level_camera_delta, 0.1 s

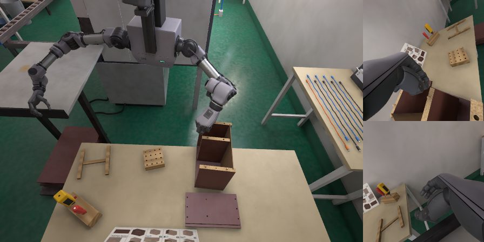R -806 869 725, 67 50 -56, -64 0 -77, 42, tips 15 18 125, 23 76 126, 5 76 125, -13 76 122, -34 76 109. L 128 760 528, 4 99 -12, 77 5 63, 0, tips 15 -39 124, 21 -51 125, 5 -53 125, -12 -42 56, -28 -39 51. Base. Camera 1855, 3 79 61, 100 -3 0

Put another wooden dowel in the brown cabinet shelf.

R500500500500500500501t500500500i500500500m500500500r500500500l500500500 L549493489507499502500t501492497i500504498m500504498r500500501l500500501
